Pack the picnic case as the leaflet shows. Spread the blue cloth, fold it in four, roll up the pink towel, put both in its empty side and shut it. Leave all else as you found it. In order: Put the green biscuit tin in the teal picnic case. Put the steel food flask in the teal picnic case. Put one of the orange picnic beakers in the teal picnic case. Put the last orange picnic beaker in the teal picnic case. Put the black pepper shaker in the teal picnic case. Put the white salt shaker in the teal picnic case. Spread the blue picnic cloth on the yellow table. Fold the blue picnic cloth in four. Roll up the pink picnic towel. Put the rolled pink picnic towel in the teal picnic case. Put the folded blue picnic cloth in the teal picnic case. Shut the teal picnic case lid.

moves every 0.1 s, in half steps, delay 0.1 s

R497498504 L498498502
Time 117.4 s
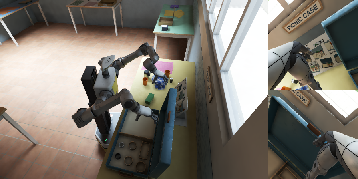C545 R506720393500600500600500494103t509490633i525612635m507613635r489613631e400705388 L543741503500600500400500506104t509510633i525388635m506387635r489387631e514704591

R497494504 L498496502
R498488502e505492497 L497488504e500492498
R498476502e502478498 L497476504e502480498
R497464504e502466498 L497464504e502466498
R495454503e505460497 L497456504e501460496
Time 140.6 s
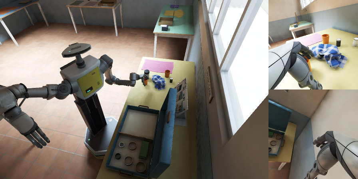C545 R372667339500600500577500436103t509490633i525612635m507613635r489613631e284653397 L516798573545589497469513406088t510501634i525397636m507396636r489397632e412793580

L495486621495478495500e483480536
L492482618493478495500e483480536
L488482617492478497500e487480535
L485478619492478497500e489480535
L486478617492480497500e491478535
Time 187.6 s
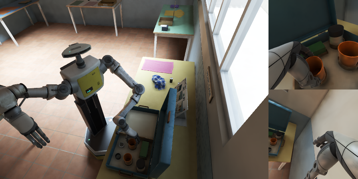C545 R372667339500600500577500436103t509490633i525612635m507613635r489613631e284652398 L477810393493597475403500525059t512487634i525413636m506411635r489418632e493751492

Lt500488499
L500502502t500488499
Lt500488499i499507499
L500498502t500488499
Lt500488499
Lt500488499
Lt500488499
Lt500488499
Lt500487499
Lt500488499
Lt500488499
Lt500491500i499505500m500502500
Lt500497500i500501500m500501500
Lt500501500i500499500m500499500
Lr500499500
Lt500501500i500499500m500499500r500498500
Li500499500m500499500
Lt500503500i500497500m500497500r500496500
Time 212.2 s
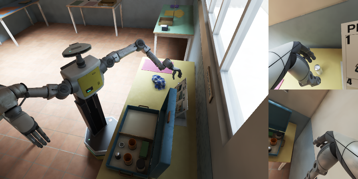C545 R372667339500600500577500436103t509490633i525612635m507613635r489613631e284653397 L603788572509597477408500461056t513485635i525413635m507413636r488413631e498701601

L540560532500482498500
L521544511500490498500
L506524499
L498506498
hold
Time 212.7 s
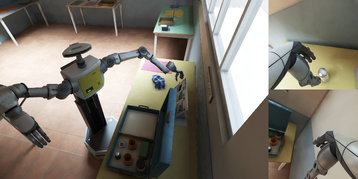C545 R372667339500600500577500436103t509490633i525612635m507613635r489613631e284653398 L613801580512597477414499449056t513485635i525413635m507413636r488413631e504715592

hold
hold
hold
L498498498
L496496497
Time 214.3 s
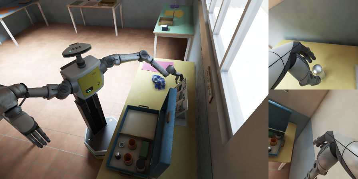C545 R372667339500600500577500436103t509490633i525612635m507613635r489613631e284653397 L614811577513597478414500449051t513482635i525415635m507416636r489415631e505723587

L501524494t500494499i499503500m500502500
L498512498t500499500i500502500
Lt500496499i500503499
Lt500501500i500501500
L498496500t500499500i500501500m500502500r500502500
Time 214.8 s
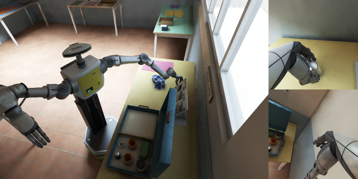C545 R372667339500600500577500436103t509490633i525612635m507613635r489613631e284653398 L614817576513597478414500449041t514477634i525420635m507420635r489419632e506729584

Lt501496501i500504501m500505500r500506500
Lt501492500i500508500m500508500r500509500
Lt502490500i500510500m500510500r500510500
Lt501495500i500506500m500502500r500506500
Lt500499499i500501500m500502499r500504500
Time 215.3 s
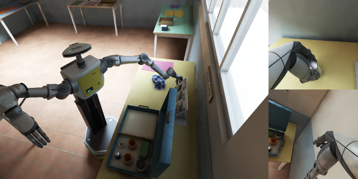C545 R372667339500600500577500436103t509490633i525612635m507613635r489613631e284653398 L614817576513597478414500449028t515472635i525429636m507426636r489430632e506729583

Lt501493498i499502499m500503498r500503500
Lt501487496i499506498m500505498
L498494500t502483496i499508498m500506498
L498482500t501487497i500506498
L494466499t501490498i500505499m500505499
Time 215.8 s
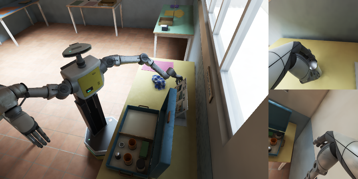C545 R372667339500600500577500436103t509490633i525612635m507613635r489613631e284653398 L614817576513597478414500449027t515471634i525429635m507426636r489433632e506729583

L479444493500504500500t501490498
L458430482500508500500t501490498i499505499
L437422475500512500500t501489497m499506498
L420424469500516500500t501487497i499506498e465404566
L408434463500520500500t501486497i499507498m500507498
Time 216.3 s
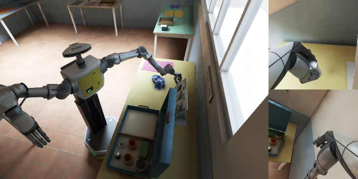C545 R372667339500600500577500436103t509490633i525612635m507613635r489613631e284653398 L606802572513597478411501454027t515471634i525429636m506426636r489433632e502715595

L405446456498524502500t501486497i499508498
L407456447497526504500t501486496
L410464437497526504500t501486496
L415474426498528502500t501486496
L421482418498530502500t501486497
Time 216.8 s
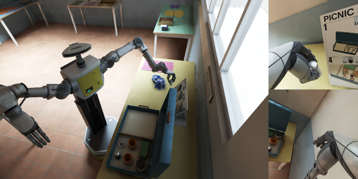C545 R372667339500600500577500436103t509490633i525612635m507613635r489613631e284653397 L585791560508597476404501471027t515471634i525429635m507426636r489433632e493695607

L425488413500532502500t501486497
L430492409500532502500t501486497
L432498406498532502500t501485496i499507498
L432502406498530502500t501485496e512512490
L432504406498530500500t501486496
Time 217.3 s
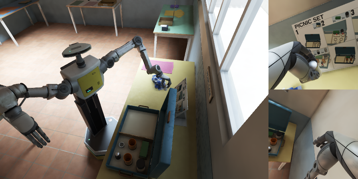C545 R372667339500600500577500436103t509490633i525612635m507613635r489613631e284653397 L565788535501597475400501500027t515471634i525429635m507426636r489433632e491693607

L434504406498530500500t501486496
L434506408500530502500t501488497i499506498m499506498
L434506408500530502500t501489498
L432506410500530502500t500490498i499505499
L430506409498530500500t500490498m500505498
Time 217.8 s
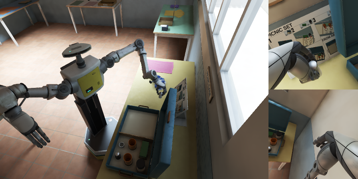C545 R372667339500600500577500436103t509490633i525612635m507613635r489613631e284653397 L548790511494597476403500526027t515471634i525429635m506426636r489433632e496700604

L430506411498530500500t500489497
L430504411500530500500t500489497e527538463
L430504411500530502500t500490498e531538454
L430504411498528502500t500489497e529542452
L429506413498528500500t500489497e528548447
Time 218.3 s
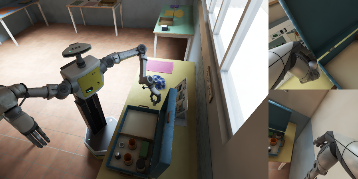C545 R372667339500600500577500436103t509490633i525612635m507613635r489613631e284653398 L532792490488597478413500548027t515471634i525429636m506426636r489433632e502710595

L427504413500530500500t500490498e528546441
L427502413500530500500t500490498e529542435
L427502413500528500500t500489498e528540429
L427502413498528500500t500487497i500506498m500506498e525542425
L427502415498528502500t500489497e521540420
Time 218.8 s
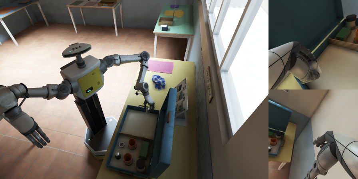C545 R372667339500600500577500436103t509490633i525612635m507613635r489613631e284653397 L512793465482597482429500571027t515471634i525429635m506426636r489433632e509722580

L425504415500528502500t500488497e522534416
L425502415500528500500t500489498i499505499m500505499e519530410
L425502417500528500500t500487497i499506499e515528407
L425502417498528500500t500486496i499507498m500506498e511524405
L425502417498528500500t500486496m500507498
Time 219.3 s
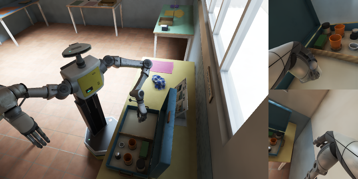C545 R372667339500600500577500436103t509490633i525612635m507613635r489613631e284653398 L492795442478597487450500586027t515471634i525429635m506426636r489433632e515730558

L425500417500528500500t500486497
L423500417500526502500t500486497
L425500417498526500500t500486496
L425498419498526500500t500486496e488504395
L425498419498526500500t500486496e484496395
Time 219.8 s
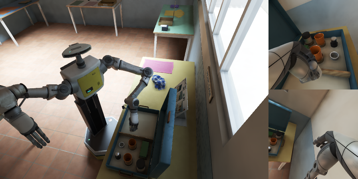C545 R372667339500600500577500436103t509490633i525612635m507613635r489613631e284653398 L473796420476597493472500596027t515471634i525429635m507426636r489433632e515735532

L425504419498526502500t500486496e477496394
L427514419500526500500t500486496
L436528426500524500500t500486496
L450538438498520500500t500486496
L473540464498512500500t500486497
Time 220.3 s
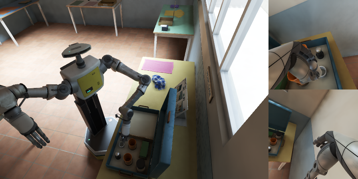C545 R372667339500600500577500436103t509490633i525612635m507613635r489613631e284652398 L455800399474597499495499600027t515471634i525429635m507426636r489433632e509735505

L490534486t500486497
L500520500t499486497
L501506504498500502500t499490498i499505499m500505498
Lt499490498
Lt499490497
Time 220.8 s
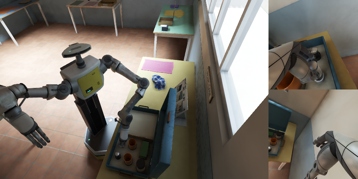C545 R372667339500600500577500436103t509490633i525612635m507613635r489613631e284652398 L452806395474597499499500600027t515471634i525429635m507426636r489433632e504739499

Lt499490498
Lt499490498
L499498504t499490498
L501498506t499489498
Lt499489498
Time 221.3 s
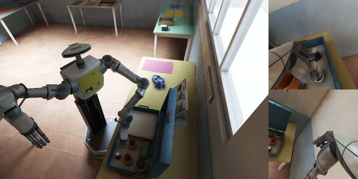C545 R372667339500600500577500436103t509490633i525612635m507613635r489613631e284653398 L452806395474597499499500600027t515471634i525429635m507427636r489433632e504739499

Lt499489498
Lt499489497
Lt499489497
L499500504500500498500t499489497
L499504506501500496500t499490498
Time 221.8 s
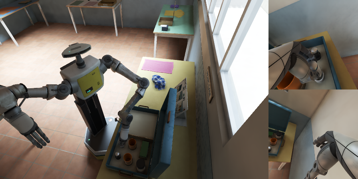C545 R372667339500600500577500436103t509490633i525612635m507613635r489613631e284653398 L453806396474597499499500600027t515471634i525429635m507426636r489433632e505739500

L499506506501500496500t499490498
L499508504t499490498
L500508502t499489497
L500508502t499489497
L500508502t499489497
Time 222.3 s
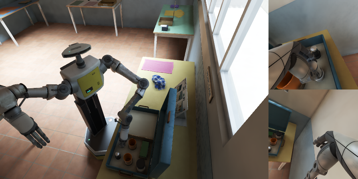C545 R372667339500600500577500436103t509490633i525612635m507613635r489613631e284653398 L453809396476597500499500600027t515471634i525429635m507426636r489433632e504740499

L499508504t499490498
L499508504t498490498
L500508502t498490498
L500508502t498489498
L500508502t498489497
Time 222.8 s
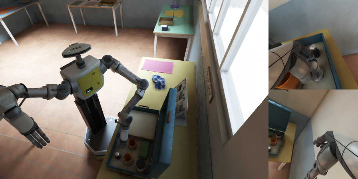C545 R372667339500600500577500436103t509490633i525612635m507613635r489613631e284653398 L453811396476597500499500600027t515472634i525429635m507426636r489433632e503742499

L499508504t498489497
L499508504t498489497
L501508504t498490498
L502508502t498490498e499498494
L500506502t498489498
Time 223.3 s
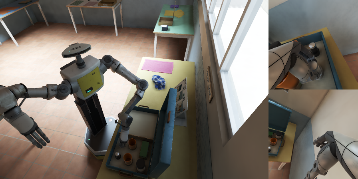C545 R372667339500600500577500436103t509490633i525612635m507613635r489613631e284653398 L453814396476597500499500600027t515471634i525429635m507426636r489433632e502744500

Lt498489497
Lt498489497
Lt498489497
Lt498489498
Lt499495499i500502500m500502500
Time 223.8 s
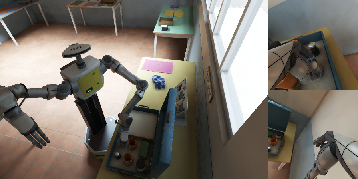C545 R372667339500600500577500436103t509490633i525612635m507613635r489613631e284653398 L453815396476597500499500600027t515471634i525429635m507426636r489433632e502743499

Lt500499500i500500501m500501500
Lt500501500i500499500m500499500r500499500
hold
Lt500501499i500499499m500499499r500498500
Lt500501500i500498500m500499500r500498500
Lt499505500i500495500m500495500r500495500
Lt499507500i500492500m500492500r500489500
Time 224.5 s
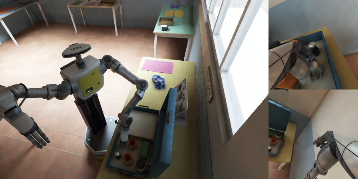C545 R372667339500600500577500436103t509490633i525612635m507613635r489613631e284653398 L453815396476597500499500600033t514474634i525427635m507424636r489431632e502743499

Li500492500m500494500r500488500
Lm500498500r500491500
Li500498500
hold
R505504507t500503501i500497501m500497500r500497500 L502490502
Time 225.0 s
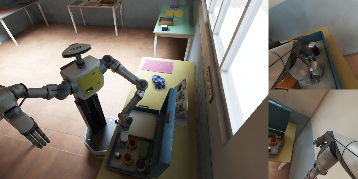C545 R372667339500600500577500436103t509490633i525612635m507613635r489613631e284653398 L453815396476597500499500600046t513480634i525418635m507418636r489418632e502743499

R517516508500498500500t501507501i500493501m500493500r500493500 L502476502
R535536511500494500500t501509500i500491500m500490500r500490500 L506456503
R555558514500492502500t502510500i500490499m500490500r500490500 L508438503
R568574518500490502500t502509500i500491499m500490500r500490500 L517426510500498498500t501496500i500504500m500504500r500504500
R574580522500488502500t502510500i500491500m500490500r500490500 L531422525501498494500t501494500i500505500m500505500r500506500
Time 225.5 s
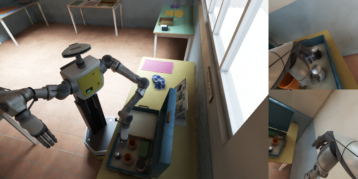C545 R380677341499600500579501439082t511502634i525599635m506601635r489601631e286654394 L454805396476597500499500600046t513480634i525418635m507418636r489418632e505738499

R573582524500488500500t502510500i500490500m500489500r500490500 L550432543501496492500i500505500m500506500r500506500e539438538
R573582526502488498500t502510500i500490500m500489500r500490500 L564448561501494490500t501496500i500505500m500505500r500505500e541444556
R573582526502486498500t502510500i500490500m500489500r500489500 L571462572501492490500t500498500i500502500m500501500e537456570
R571582526502486498500t502510500i500490500m500489500r500489500 L572470575501490490500t500493499i500504499m500502499e532462575
R569586526502488498500t501509500i500489500m500490500r500489500 L574472575503490490500t500498500i500501500m500501500
